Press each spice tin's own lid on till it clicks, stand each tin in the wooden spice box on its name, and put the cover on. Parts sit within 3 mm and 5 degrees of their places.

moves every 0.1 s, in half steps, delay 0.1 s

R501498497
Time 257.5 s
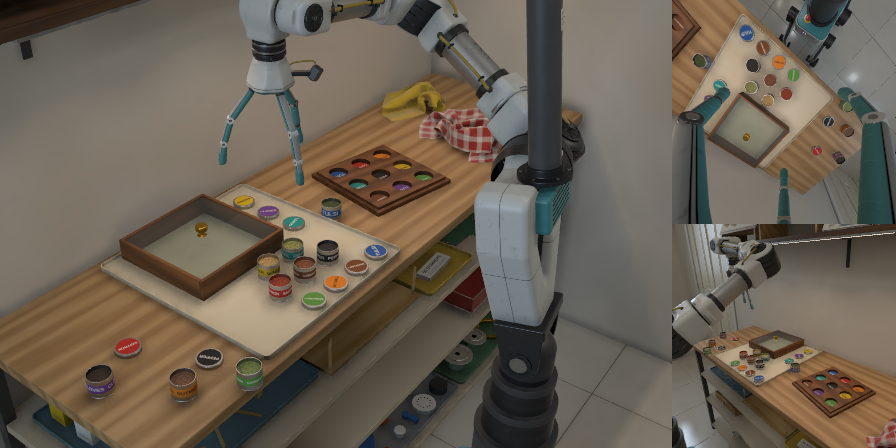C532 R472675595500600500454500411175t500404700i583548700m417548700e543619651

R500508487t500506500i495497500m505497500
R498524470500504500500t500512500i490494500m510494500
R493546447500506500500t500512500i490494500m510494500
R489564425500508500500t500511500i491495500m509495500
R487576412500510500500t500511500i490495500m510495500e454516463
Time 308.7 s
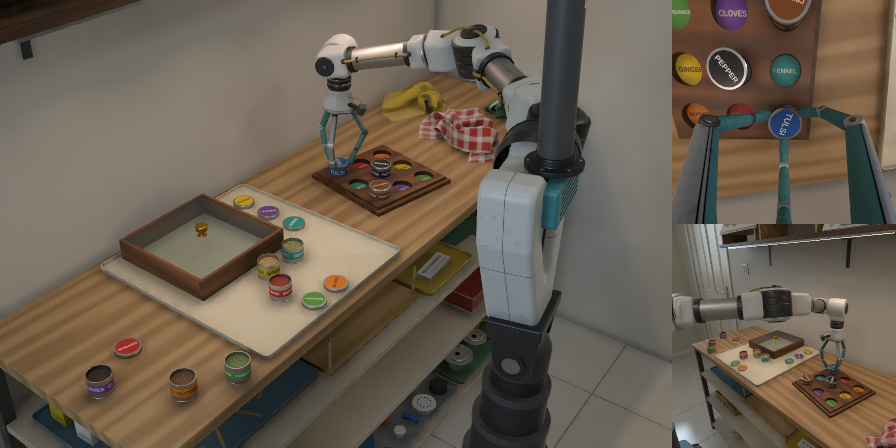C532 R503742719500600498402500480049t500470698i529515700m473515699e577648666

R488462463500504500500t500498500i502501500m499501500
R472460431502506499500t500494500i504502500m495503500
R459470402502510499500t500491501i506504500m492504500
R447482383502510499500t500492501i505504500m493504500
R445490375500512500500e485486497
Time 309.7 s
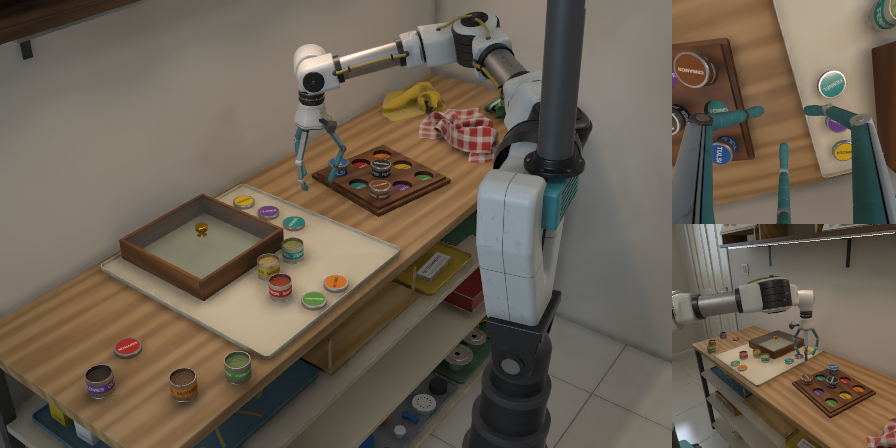C532 R485736679500600500400500494069t500459699i536520699m464520699e573641664

R452536392501510502500e448508486
R466548421500508500500e453518488
R479548450
R492534475
hold
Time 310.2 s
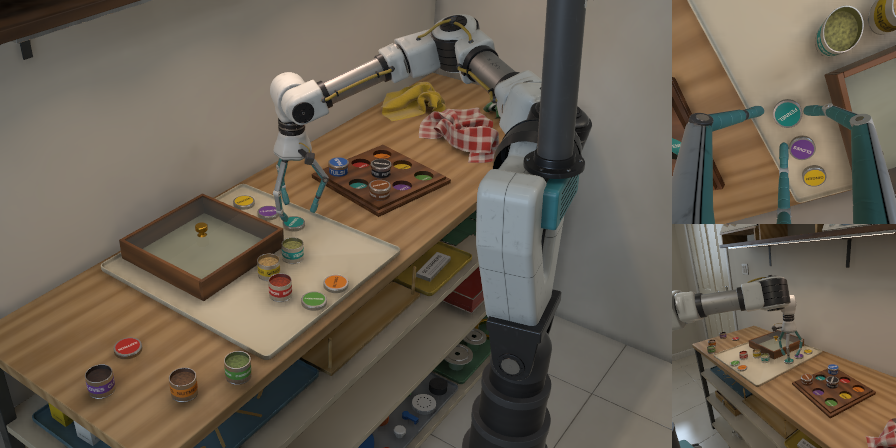C532 R477745661501600501400501500069t500459699i536520699m464520699e565643662

hold
hold
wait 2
R502510499t500505500i496498500m504498500
R500522500
R499526498t500505500i496498500m504498500
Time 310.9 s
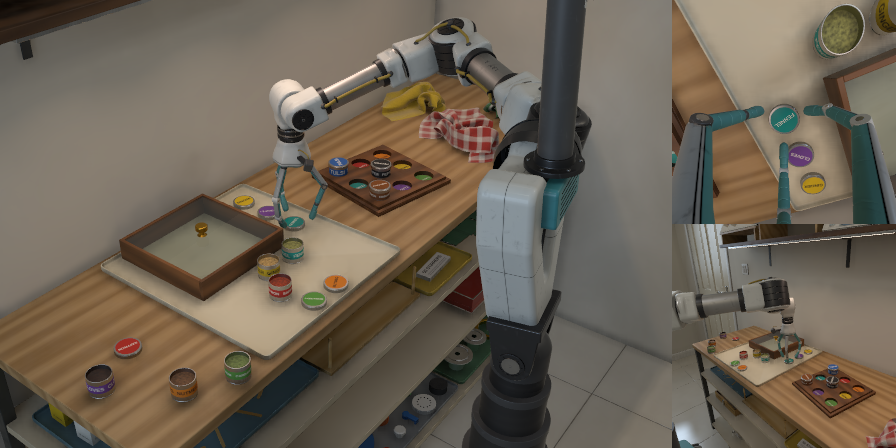C532 R477748660500600500400500500065t500461699i534519700m466520699e564645662

R501518497t500505500i496498500m504498500
Ri496498500m504498500
Rt500505500i496498500m504498500
Rt500505500i496497500m504498500
Ri496497500m504497500
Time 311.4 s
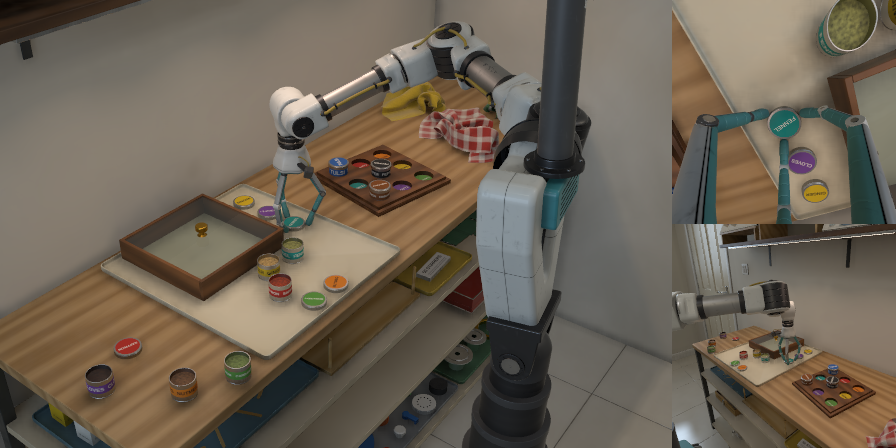C532 R477751660500600500400500500053t500468699i529517700m471517699e563646662

Rt500499500i499500500m504497500
R501494497t500505499i492496498m507496498
R500476496500502500500t500512497i485491496m514492496
R499452489498504501500t500519495i478487493m520489493
R501428470498512501500t500517495m520489494e512468501
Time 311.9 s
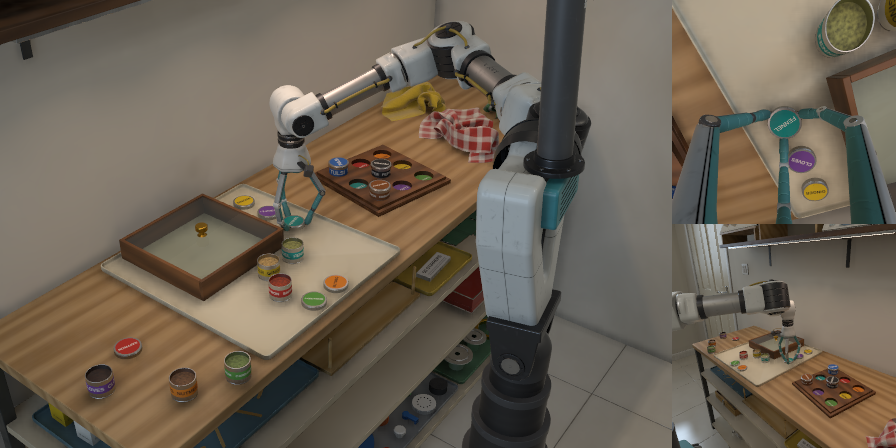C532 R477748660500600500400500501047t500471699i527516699m475515699e564645662

R503416449496522500500t500516496e509464500
R502426429493532499500i479486493e505464497
R503446413490538498500
R502470407487540497500
R503488409489538497500
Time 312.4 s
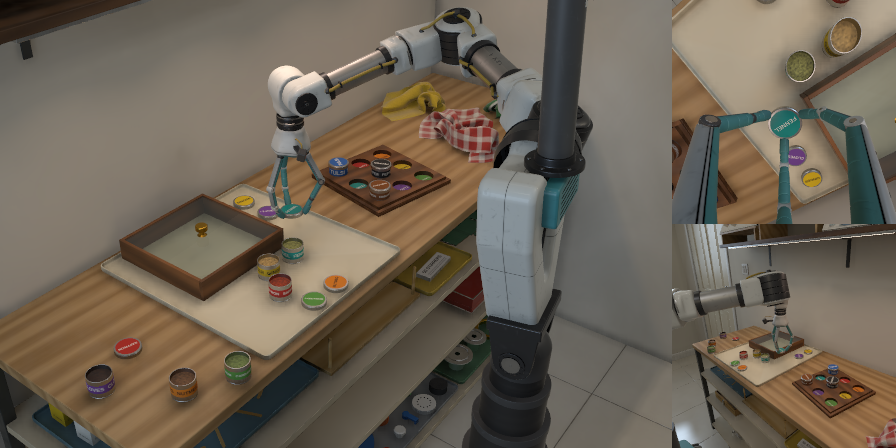C532 R477734645499600494403501524047t500472698i527516699m475515699e565638662

R501510428492532497500
R501524450495522498500
R502520472496512500500
R502510486
hold
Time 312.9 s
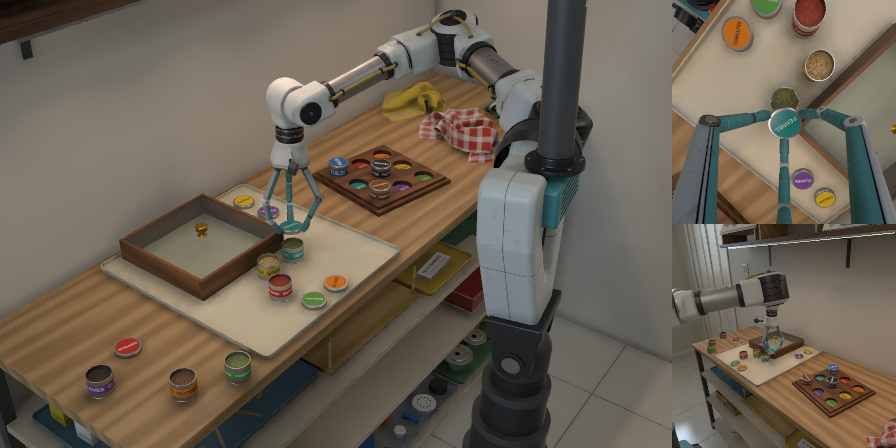C532 R477738634500600490408504539047t500472698i527516699m475515699e564639661

hold
hold
R503506480
R506514463i479485493e489502497
R506518459
R503514467500500500500
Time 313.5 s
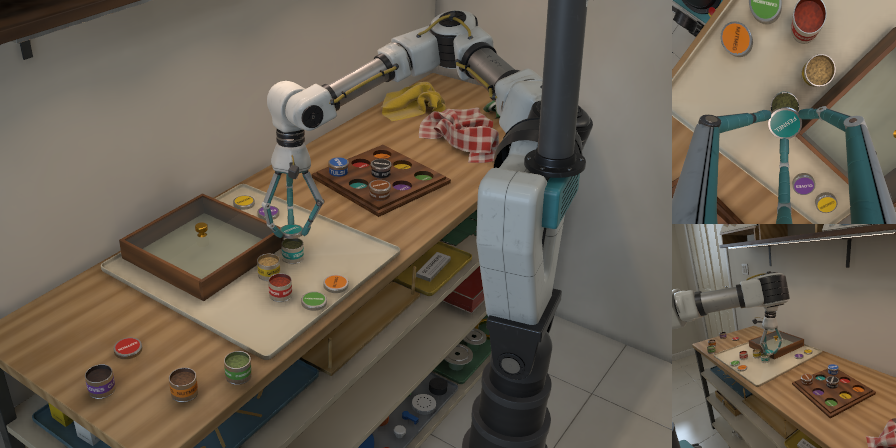C532 R478739631500599489408504539047t500472698i527516699m475515699e563640661

R504508478
R503504485
R503502487504500500500
R501502488512500501500
R501506488517500503500
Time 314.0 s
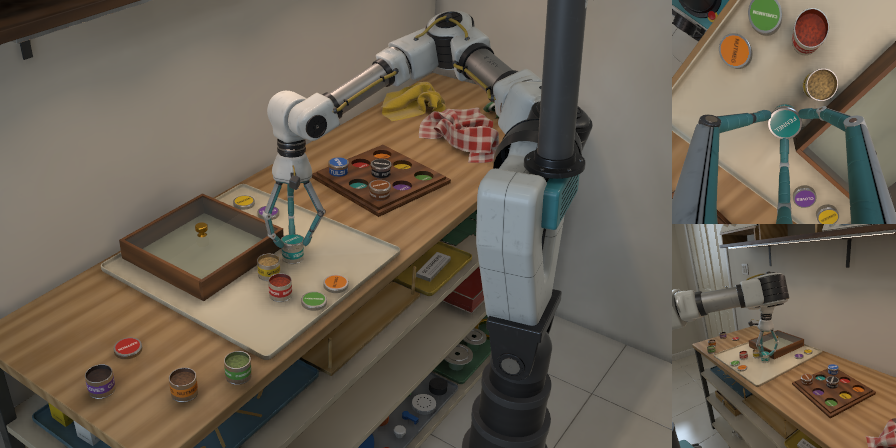C532 R478742627500600491408503539047t500472698i527516699m475515699e561640660

R502508490517498503500
R503506492513500503500
hold
R501498497503500501500
hold
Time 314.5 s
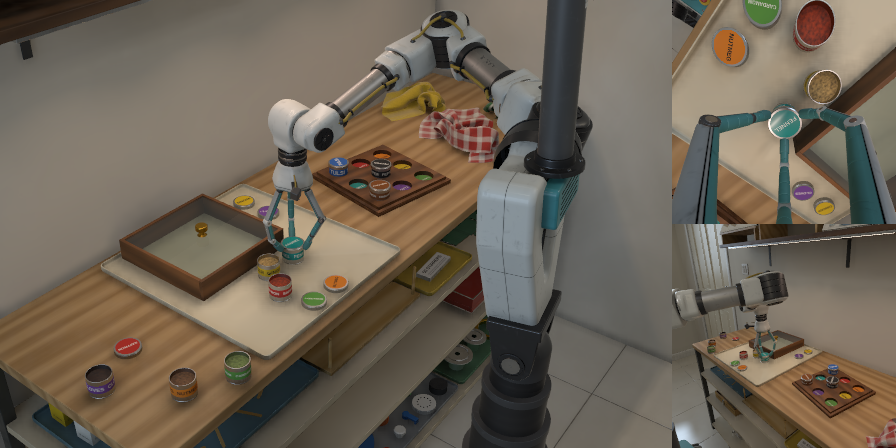C532 R478743626498600500408498539047t500472698i527516699m475515699e559639660

hold
R501500497t500520495i473481490m526485491
R501502497t500536487i454470477m545474479
R501508497t500549478i439462463m559466465
R501514497t500550478i438462462m559465464
R501520497
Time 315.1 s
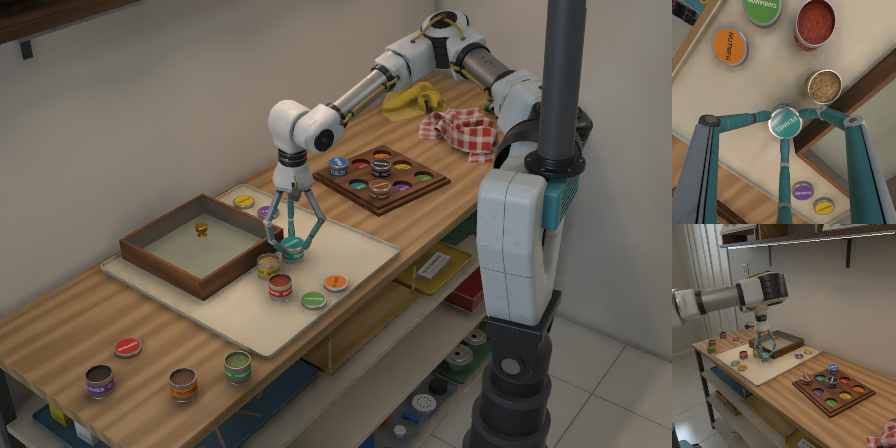C532 R478743626498600500408498539045t500473698i527516699m477516698e559640660

R501524497t500548479i438462462
Rm557465465
Rt500549479i438465464m558465465
hold
hold
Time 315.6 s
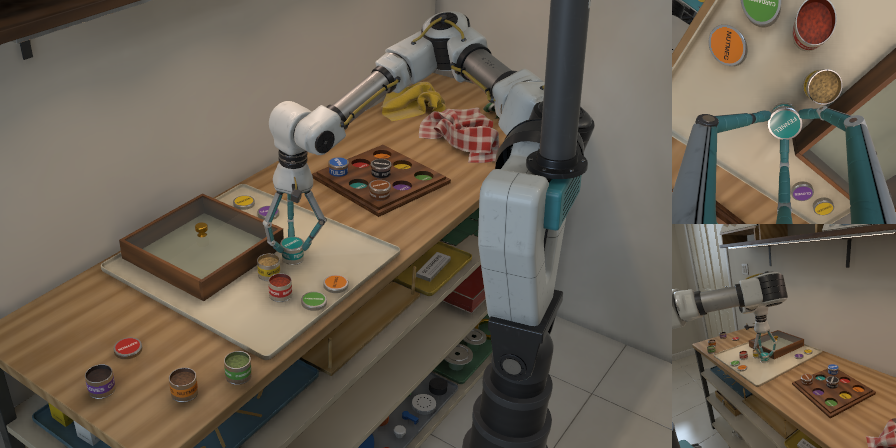C532 R478744626497600501408497539044t500472696i526516698m476514698e559640660

R501502497t500543484i446468472m551469473
R503484501t500536488i454473479m543474480e504486500
R507468510t500530492i461477484m537478485
R515456526t500527493i464478486m533480487
R532454553t500524494i468480488m531482488
